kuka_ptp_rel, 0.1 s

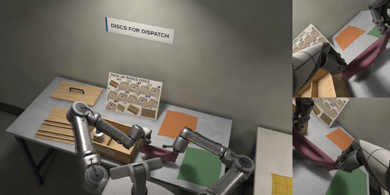R joints 71 47 -62 114 -131 84 -108, 574 -62 138, 0 0 -100, 99 12 0, 0, tips 17 39 135, 27 53 135, 8 57 137, -11 52 132. L joints 92 62 -108 133 36 -61 103, 576 134 138, 0 -1 -100, -99 15 0, 0, tips 17 -40 135, 26 -52 135, 9 -54 136, -11 -51 132. Torso joints 694. Base. Camera -464 -180 1539, 70 22 -68, 32 -95 2

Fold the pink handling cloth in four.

R: PTP_REL {A1 0.52, A2 0.12, A3 0.26, A4 0.07, A5 0.78, A6 0.34, A7 -0.30}
L: PTP_REL {A1 0.55, A2 0.38, A3 0.21, A4 0.52, A5 0.70, A6 -0.19, A7 -0.20}
